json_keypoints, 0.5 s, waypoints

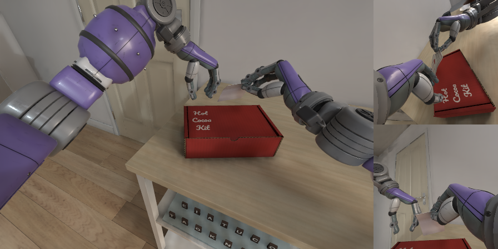R 632 -84 945, 59 70 -41, 70 -18 69, 0, tips 15 39 123, 21 49 125, 5 51 124, -13 47 122. L 652 26 899, -4 -2 -100, -41 91 0, 31, tips 15 -24 125, 21 -70 125, 5 -69 125, -13 -71 122. Base. Camera 230 12 1104, 80 11 -60, 13 -99 0
{"right": {"points": [561.0, -168.1, 993.8, 624.8, -82.6, 938.0, 638.7, -86.2, 951.9], "thumb": [15.4, 39.1, 122.8], "index": [20.8, 49.5, 124.8], "middle": [4.5, 50.7, 123.9], "ring": [-12.6, 47.2, 121.7]}, "left": {"points": [656.6, 28.4, 1019.4, 641.3, 48.9, 899.4, 662.0, 2.3, 899.6], "thumb": [15.0, -23.6, 124.5], "index": [20.7, -69.6, 125.0], "middle": [4.5, -69.4, 125.0], "ring": [-12.6, -70.9, 121.8]}, "base": [0.0, 0.0, 0.000]}

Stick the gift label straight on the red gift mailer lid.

{"right": {"points": [559.7, -166.6, 993.6, 624.8, -82.5, 937.1, 639.0, -86.9, 950.6], "thumb": [16.5, 46.1, 120.7], "index": [20.2, 44.1, 122.7], "middle": [4.6, 49.7, 123.5], "ring": [-12.6, 47.1, 121.7]}, "left": {"thumb": [14.9, -23.7, 124.5], "index": [20.7, -69.2, 125.5], "middle": [4.5, -69.5, 125.0]}, "base": [0.0, 0.1, 0.000]}
